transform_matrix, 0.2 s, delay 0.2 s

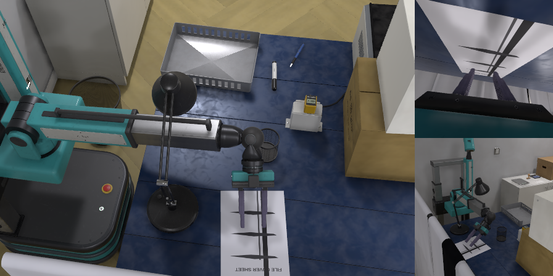R 855 -247 43, 12 -78 -62, 99 16 -1, 55. Camera 849 -904 1580, -10 52 -85, 99 15 -2
matrix: -0.105 0.987 0.122 0.855 0.607 0.160 -0.779 -0.247 -0.788 -0.007 -0.616 0.043; gripper: 0.055

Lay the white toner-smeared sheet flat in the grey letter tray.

matrix: -0.099 0.990 0.102 0.859 0.693 0.143 -0.707 -0.259 -0.714 0.001 -0.700 0.035
